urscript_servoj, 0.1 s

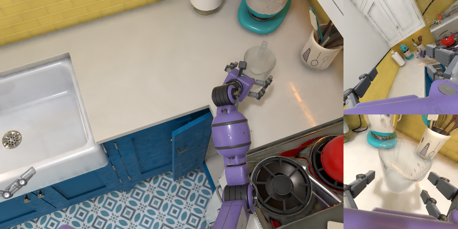R joints 39 36 18 81 -15 -72 -134, 646 -640 1017, 44 -72 -53, -85 -53 1, 128. L joints 50 76 20 126 -63 52 -24, 432 117 1490, 43 -90 -8, -84 -36 -40, 128. Torso joints 509. Camera 67 -109 2206, 40 -14 -91, -34 -94 0
servoj([0.6797, 0.6328, 0.3147, 1.4193, -0.2543, -1.2592, -2.3392]) # right
rq_move(0) # right
servoj([0.8656, 1.3184, 0.3456, 2.2022, -1.0999, 0.8995, -0.4179]) # left
rq_move(0) # left
set_torso([0.509])

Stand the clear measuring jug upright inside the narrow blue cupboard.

servoj([0.7194, 0.6486, 0.3293, 1.3162, -0.2505, -1.1859, -2.3499]) # right
servoj([0.8684, 1.3193, 0.3451, 2.2014, -1.0987, 0.8997, -0.4181]) # left
